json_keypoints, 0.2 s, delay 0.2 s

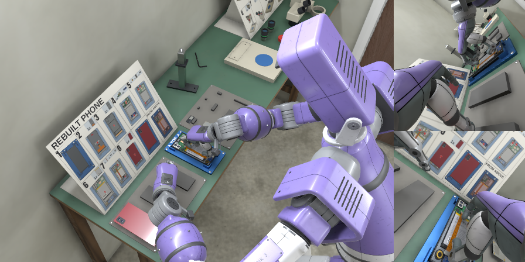R 499 32 22, 3 0 -100, 100 1 3, 26, tips 16 18 107, 16 76 107, 6 43 74, -10 40 66. L 520 194 58, 47 -27 -84, -31 84 -44, 55, tips 15 1 125, 15 -94 126, 6 -44 74, -10 -40 66. Base. Camera 87 708 1159, 32 -52 -79, -85 -53 0
{"right": {"points": [495.9, 31.9, 142.1, 475.8, 31.5, 21.5, 522.2, 32.0, 22.7], "thumb": [16.3, 18.2, 107.1], "index": [16.3, 75.8, 107.5], "middle": [6.0, 43.5, 74.4], "ring": [-9.7, 40.2, 66.2]}, "left": {"points": [464.1, 225.7, 159.2, 508.4, 225.4, 41.4, 531.7, 161.8, 74.5], "thumb": [14.6, 1.4, 124.7], "index": [14.6, -94.5, 125.9], "middle": [6.4, -43.6, 74.1], "ring": [-10.0, -40.2, 65.8]}, "base": [0.0, 0.0, 0.000]}

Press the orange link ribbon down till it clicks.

{"right": {"points": [496.5, 19.2, 151.0, 476.4, 18.6, 30.4, 522.9, 19.3, 31.6], "thumb": [16.2, 18.1, 106.6], "index": [15.9, 75.1, 107.7], "middle": [5.9, 43.5, 74.6], "ring": [-9.7, 40.2, 66.3]}, "left": {"points": [463.9, 225.6, 159.3, 508.3, 225.3, 41.7, 531.6, 161.8, 74.7], "index": [14.6, -94.6, 125.9], "middle": [6.4, -43.7, 73.9], "ring": [-10.0, -40.2, 65.9]}, "base": [0.0, -0.1, 0.000]}
